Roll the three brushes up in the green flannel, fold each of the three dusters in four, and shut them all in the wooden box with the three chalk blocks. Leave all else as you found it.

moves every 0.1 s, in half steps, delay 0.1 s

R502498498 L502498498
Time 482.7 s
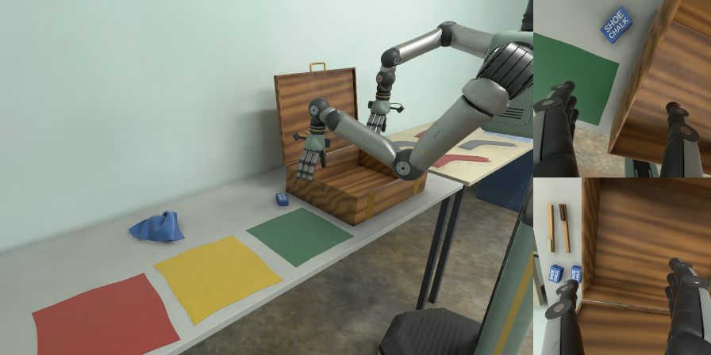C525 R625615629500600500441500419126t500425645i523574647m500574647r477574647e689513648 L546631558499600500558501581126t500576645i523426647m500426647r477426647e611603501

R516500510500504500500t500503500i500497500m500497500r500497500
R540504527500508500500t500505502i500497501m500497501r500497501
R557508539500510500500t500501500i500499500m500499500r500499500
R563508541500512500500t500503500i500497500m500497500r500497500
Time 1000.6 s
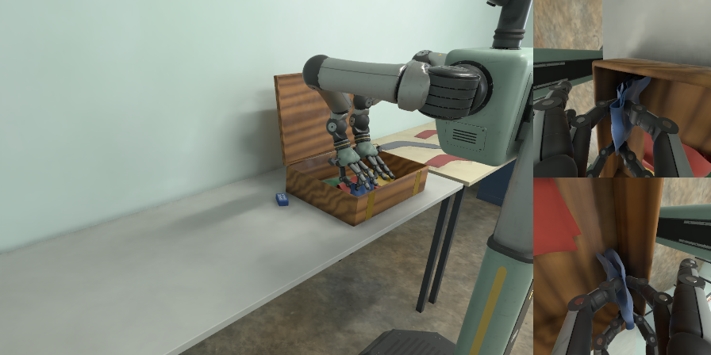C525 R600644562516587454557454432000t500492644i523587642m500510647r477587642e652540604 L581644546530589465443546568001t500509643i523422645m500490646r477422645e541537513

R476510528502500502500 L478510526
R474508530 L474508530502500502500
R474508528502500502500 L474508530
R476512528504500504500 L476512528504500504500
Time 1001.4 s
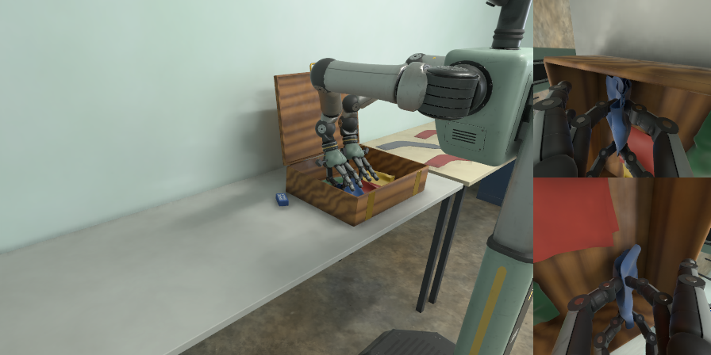C525 R590649575512590459559460430000t500492644i523587642m500510647r477587642e646542601 L571649559526592470442540571001t500509643i523422645m500490646r477422645e546540518

R478520524510500510500 L478520524510500510500
R480518524510500510500 L478518524510500508500
R480518524510500508500 L480518524510500508500
R480516522508500506500 L482516522510500508500
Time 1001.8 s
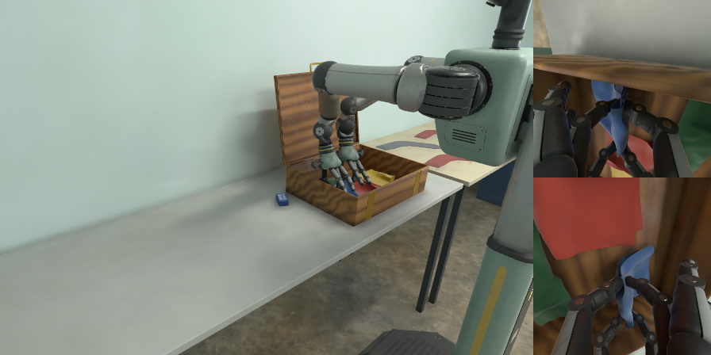C525 R585654580507594466561469427000t500492644i523587642m500510647r477587642e644544600 L566654565521595476440532573001t500509643i523422645m500490646r477422645e548542519

R482516520508500506500 L484516520508500506500
R482514520508500506500 L482514520508500506500e508524506
R482514522508500508500 L484514520508500506500e508524504
R482514520508500508500 L482516520508498506500e510520510
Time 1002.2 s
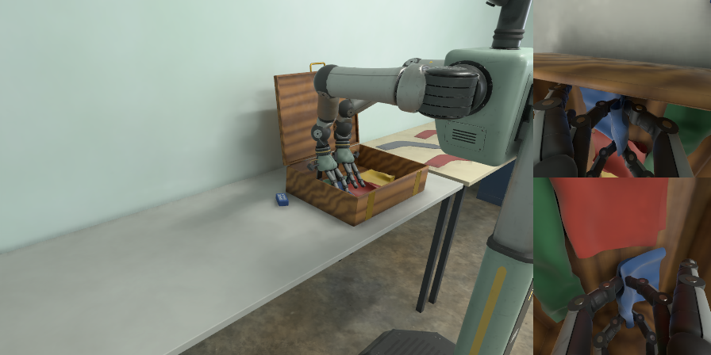C525 R580658586502596472563477426000t500492644i523587642m500510647r477587642e641546598 L561658571515597483438523575001t500509643i523422645m500490646r477422645e549546520

R484514518506502506500 L484514518506500506500e514518510
R490508510504502504500 L490508510504500504500
hold
hold
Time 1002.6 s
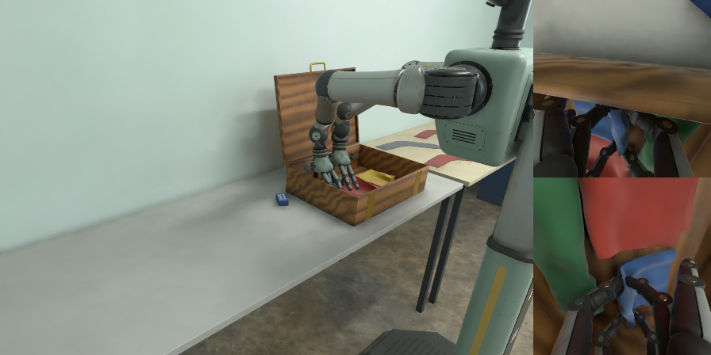C525 R577661590499597475563482424000t500492644i523587642m500510647r477587642e641548597 L558661574513598486437519576001t500509643i523422645m500490646r477422645e550548521

L502496498
hold
hold
hold
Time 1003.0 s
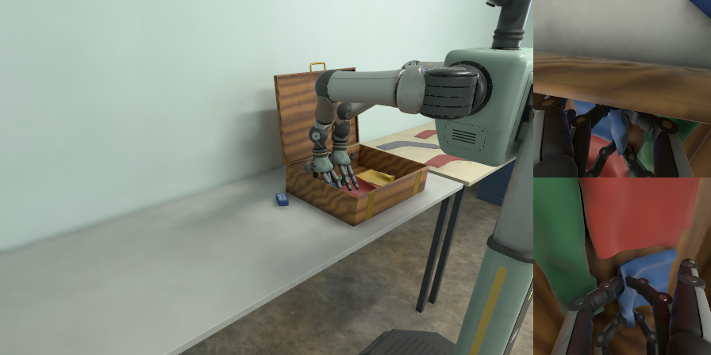C525 R577661590498597475563482424000t500492644i523587642m500510647r477587642e641548597 L558661574513598486437518576001t500509643i523422645m500490646r477422645e550548521

L500498498
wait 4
Rr500503498
R502498500t500519490i500504497m500467480r500504497 Lt500482491i500497498m500531481r500497499
R500496500502498500500t500509495i500508494m500480490r500508494 L500496500502500502500t500492497i500487493m500517492r500488494
R500496502t500496500i500514489m500499498r500513490 Lt500504501i500481488m500500499r500482489
R500496502502500502500t500495501i500514489m500501500r500512491 L500496500t500505502i500482489m500497501
R500494502t500492501m500505500 L498494502t500510502i500487491m500493500r500487491
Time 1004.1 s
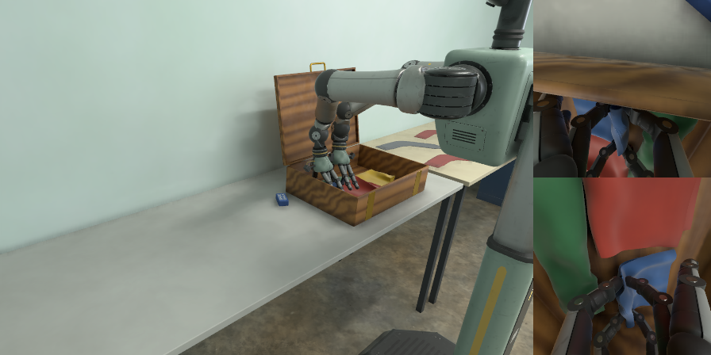C525 R577661591499597476564482425001t500491644i523590639m500510647r477590639e640547597 L558660575512598487437517576002t500510643i523412640m500490646r477413640e550548521

R498492504i500507494m500504501 L498492504502500502500t500506502i500491493m500495501r500492494
R494490506504500502500t500494501i500506495m500505500r500504497 L496490506504500504500t500506501i500496496m500495500r500494495
R494488506506500504500t500498500m500501500r500504497 L494488506506500504500t500501500m500499500r500496497
R494484506506500506500t500496500m500504500r500504496 L492484508506500504500t500504500m500496500
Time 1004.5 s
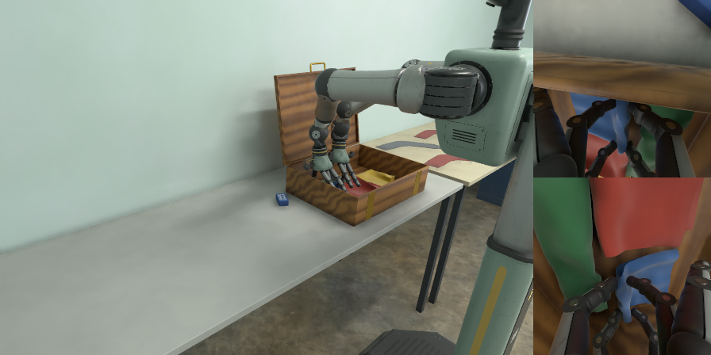C525 R576660592497597478563484424012t500484645i523598633m500514647r477598634e641546597 L557659576510599489437515576015t500517645i523398630m500485647r477400631e550547521

R492482510506500506500t500499500m500502500r500504497 L492482508506500506500t500501500m500499500
R492478510506500504500t500495500m500505500r500504496 L492478508506500506500t500504500m500496500
R492474510506500504500t500499500i500501499m500501500r500504496 L492476508506500506500t500501500m500499500
R496470506506500506500t500496500m500504500r500502498 L492472506506500506500t500504500m500496500
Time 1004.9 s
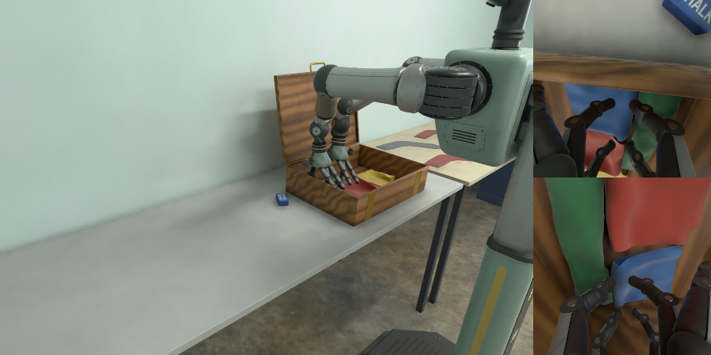C525 R574656594494598482564490424018t500482645i523602630m500517647r477601631e642544598 L555656578507600493437510577020t500519645i523398629m500482647r477397629e548544520

R500468504506500506500t500499500m500501500e508472508 L498468502506500504500t500501500m500499500
R504460504506500504500t500495500m500505500 L500458500506500504500t500504500m500496500
R510452500504500502500t500498500m500501500 L504452494504500504500t500501500m500499500
R518444496504500500500t500496500m500504500 L506444488t500504500m500496500
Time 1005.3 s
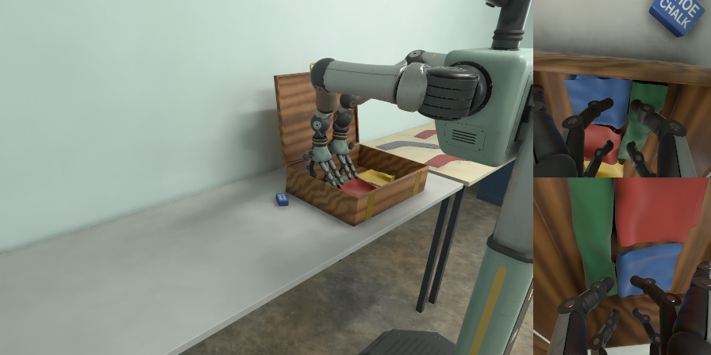C525 R573648596490599487564496424026t500478645i523601630m500521647r477603629e646535601 L554648580503600498436503577026t500523645i523398629m500479647r477397629e544537516

R526444492506500496500t500499500m500501500 L508444482500500502500t500501500m500499500
R532444492506500494500t500496500m500504500 L502446478t500504500m500496500
R534448490506500494500t500499500m500501500 L492450476498502500500t500501500m500499500
R538456491504500494500t500495500m500504500 L478460480500510500500t500504500m500497500
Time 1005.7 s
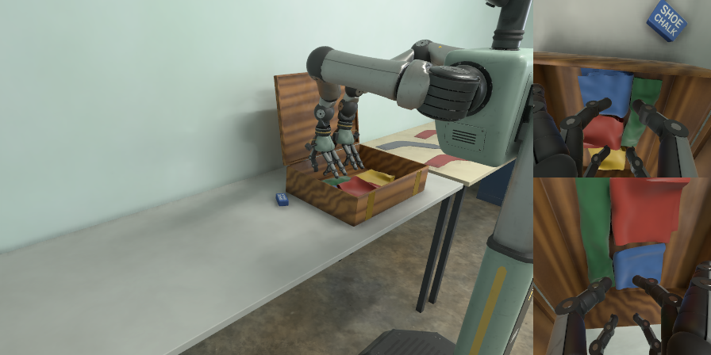C525 R578638595492599490564498423030t500476645i523601630m500523647r477603629e650528602 L555638577501600499436502577030t500525645i523398629m500477647r477397629e542530513

R542466493504502494500t500499500m500501500 L466472482500520500500t500501500m500500499
R544474497504502496500t500496500m500504500 L452482485500524500500t500504500m500496500e492478486
R544480497504502496500t500499500m500501500 L444490489502526500500t500501500m500499500
R544484497504502496500t500496500m500504500 L438494489502526502500t500504499m500496500
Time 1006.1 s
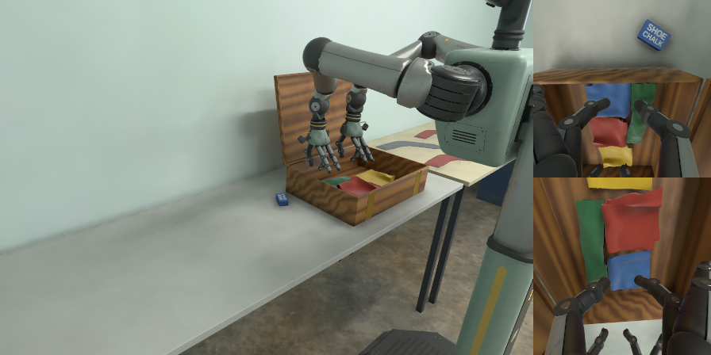C525 R586630594495600494563498423035t500473645i523601630m500526647r477603629e656522604 L547631573501600498446502584035t500527646i523398629m500475646r477397629e539525508

R542484497504502496500t500499500m500501500 L436496489500524502500t500501499m500499500
R544484497504502496500t500496500m500504500 L436492491502524500500t500504500m500496500e490508490
R544486497504502496500t500499500m500501500 L438494489502524500500t500501500m500499500e484518484
R544486497506502496500t500496500m500504500 L436496487502524502500t500505500m500496500e488516488
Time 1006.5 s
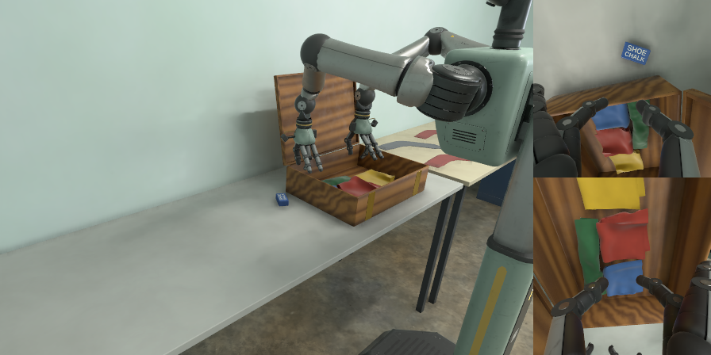C525 R596627594498600497562499422041t500470645i523601630m500529647r477603629e662518606 L534630571501600499463501593040t500530645i523398629m500472647r477397629e536523505

R540486497t500493500m500506500 L440496489502524502500t500507500m500493500e494514496
R526490498502500498500t500490500m500509500 L464496493t500510500m500490500e498508500
Rt500488500m500511500 L492496496500504500500t500512500m500488500e502508506
Rt500487500m500512500 Lt500513500m500488500
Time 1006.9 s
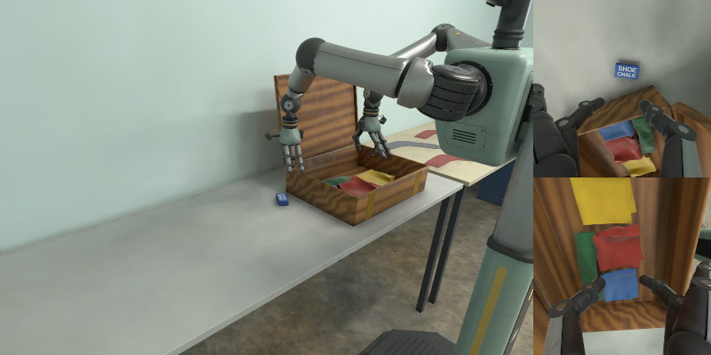C525 R603624594499600500561500421052t500465645i523601630m500534647r477603629e667515608 L521629569500600500478500597053t500536645i523398629m500465647r477397629e533525502

Rt500487500m500512500 Lt500513500m500488500
Rt500487500m500512500 Lt500513500m500488500
R502498498t500490500m500510500 L502498498t500510500m500491500
Rm500506499
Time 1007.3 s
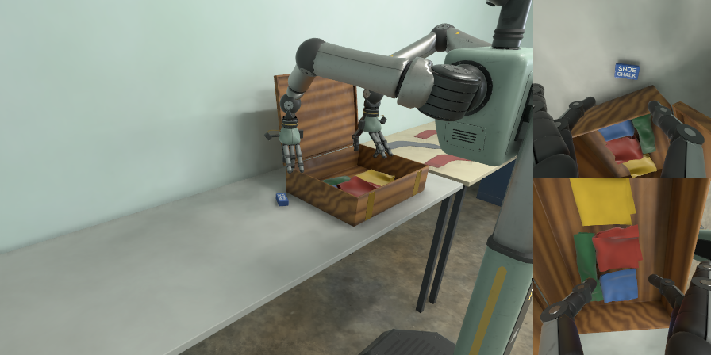C525 R603624594500600500562500421083t500449645i523601630m500550647r477603629e667515608 L522629569500600500478500598084t500551645i523398629m500450647r477397629e533526502

hold
hold
L498514500
L492540504500502500500
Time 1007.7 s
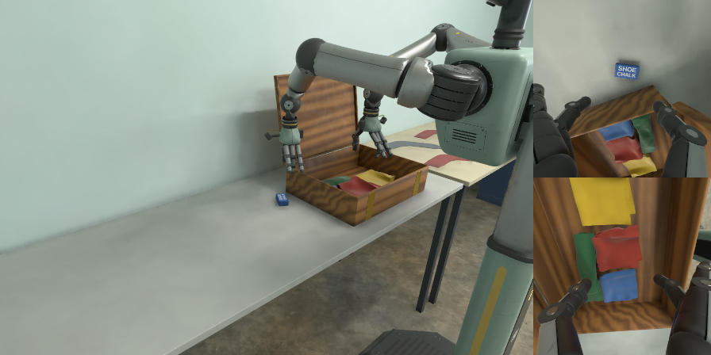C525 R603624594500600500562500421091t500445645i523601630m500554646r477603629e667515608 L522629570500600500478500598091t500555645i523398629m500446647r477397629e533526502

L490556506500504500500e508554522
L490558506500504500500e510560522
L490556504
L492554502500502500500
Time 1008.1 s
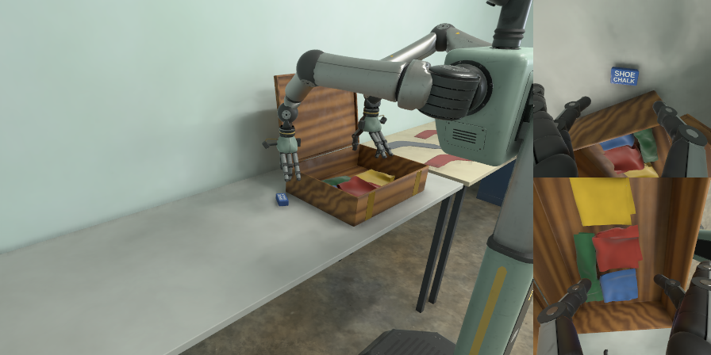C525 R603624594500600500562500421092t500445645i523601630m500554646r477603629e667515608 L519640571500600499480501598092t500556645i523398629m500446647r477397629e535534506

L494550502
L496548500
L500546500e516550512
L500542498
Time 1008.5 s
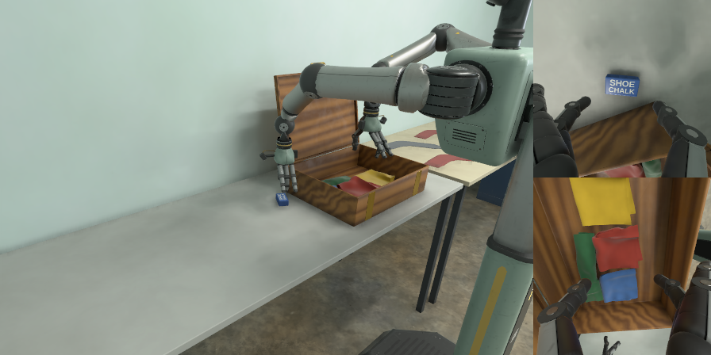C525 R604624594500600500562500421092t500445645i523601630m500554646r477603629e667515608 L517651572500600499481501598092t500556645i523398629m500446647r477397629e538543509

L502542498
L502540498
L504542496
L502542496
